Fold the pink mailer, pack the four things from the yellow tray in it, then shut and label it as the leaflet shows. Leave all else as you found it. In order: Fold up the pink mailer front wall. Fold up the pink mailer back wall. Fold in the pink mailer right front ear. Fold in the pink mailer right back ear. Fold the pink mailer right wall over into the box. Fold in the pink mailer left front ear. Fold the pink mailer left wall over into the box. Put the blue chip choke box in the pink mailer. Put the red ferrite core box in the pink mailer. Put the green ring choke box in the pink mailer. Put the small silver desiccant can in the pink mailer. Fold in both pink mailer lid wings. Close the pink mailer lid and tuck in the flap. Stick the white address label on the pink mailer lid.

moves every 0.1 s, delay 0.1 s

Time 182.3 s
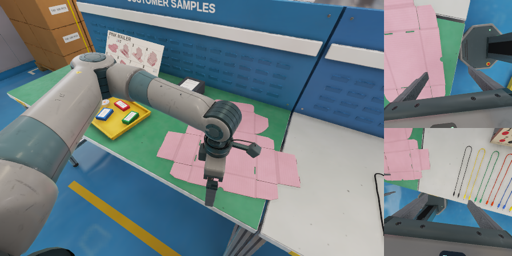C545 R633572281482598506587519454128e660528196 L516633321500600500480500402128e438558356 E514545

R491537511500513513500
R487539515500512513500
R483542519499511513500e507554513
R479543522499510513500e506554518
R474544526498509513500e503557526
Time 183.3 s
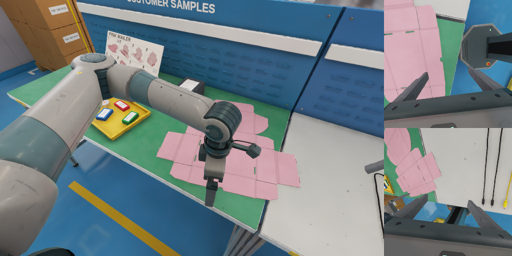C545 R614608303449586510559543431128e663574217 L515633321500600500480500402128e438558356 E514545

R445533545499496503500e487536562
R444530545500495501500e484528565
R443526544500493498500e482520567
R443523542501492496500e480512568
R444519540502491494500e478505568
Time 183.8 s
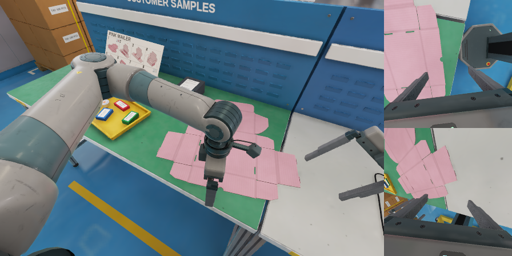C545 R591622322446584504562543435128e656586245 L516633321500600500480500402128e439558356 E514545

R445517538503491492500e476498567
R447514535504490490500e474492566
R450512532504490488500e472487564
R454510530505490487500e471483560
R458509528505490487500e470477557
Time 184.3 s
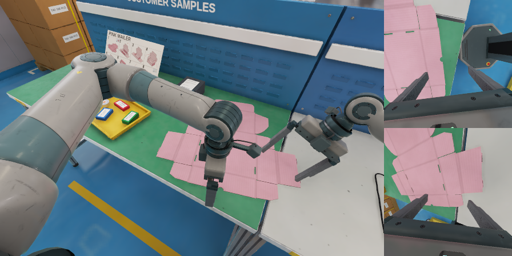C545 R568629338458591500577536446128e645582273 L516633321500600500480500402128e439558355 E514545

R463507526506491486500e470474552
R468505524506491486500e469473548
R472504522507492486500e470470543
R477503521507492486500e470470539
R482501520507493486500e470471535
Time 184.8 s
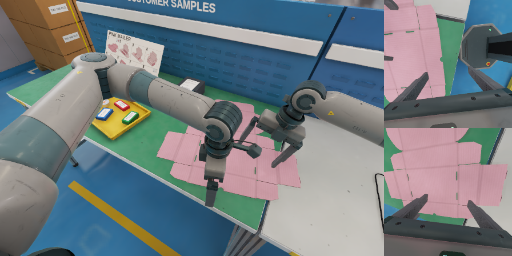C545 R555633348475597503588524459128e635573290 L516633321500600500480500402128e439558355 E514545

R486500518507493487500e472472530
R489499517507494488500e475474525
R492498515506495489500e476476522
R494497514506496490500e479479518
R496497511505496491500e481482515
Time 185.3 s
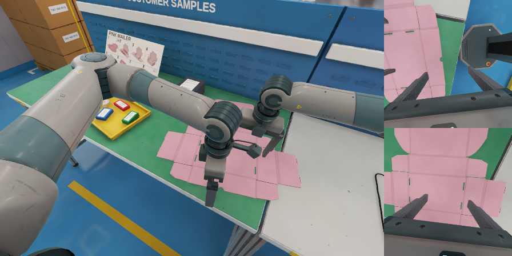C545 R548633357495599511595508471128e622558304 L516633321500600500480500402128e439558355 E514545

R497497509504497493500e484484512
R498498507503498495500e489488508
R499498505502498496500e493492505
Re494496504
hold
